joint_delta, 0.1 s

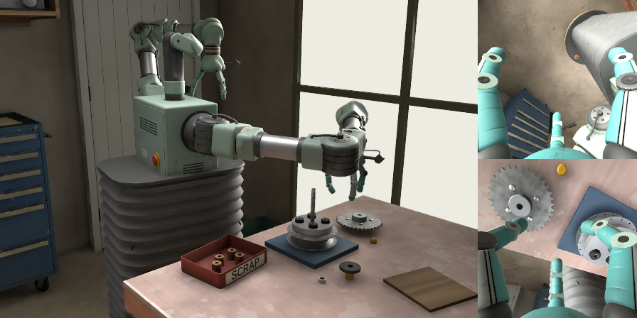R joints 85 63 -75 110 -133 126 0, 441 -352 152, -1 -1 -100, -100 -4 1, 81, tips 0 -54 147, 39 23 147, -40 23 147. L joints -8 136 45 120 -71 108 -73, 291 248 398, 0 0 -100, 0 -100 0, 142, tips 0 82 147, 71 -41 147, -71 -41 147. Torso joints 312. Base. Camera -576 -1396 636, 50 83 -26, 86 -51 0

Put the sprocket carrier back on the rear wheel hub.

R478431484400483452467491t500508500i497498500m503498500 B500500500
